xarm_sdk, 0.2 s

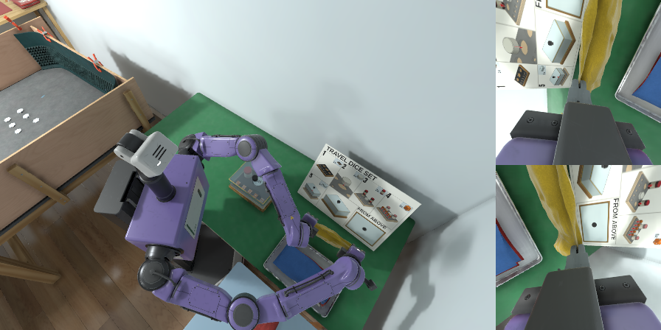R 733 -68 156, 36 53 -77, 43 63 64, 2. L 578 37 155, 36 54 -77, -44 -63 -64, 2. Base. Camera 403 -335 1146, -10 53 -84, 99 11 -4
right.set_servo_cartesian([733.1, -67.5, 156.0, 140.0, 0.1, 145.8])
right.set_gripper_position(18)
left.set_servo_cartesian([578.3, 36.8, 154.8, -140.0, 0.7, -34.3])
left.set_gripper_position(19)
base.move(0.0, 0.0, 0.0)

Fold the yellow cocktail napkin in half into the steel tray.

right.set_servo_cartesian([732.0, -68.4, 152.3, 140.2, 0.5, 145.1])
right.set_gripper_position(38)
left.set_servo_cartesian([577.0, 36.3, 150.2, -140.3, 0.6, -34.0])
left.set_gripper_position(38)
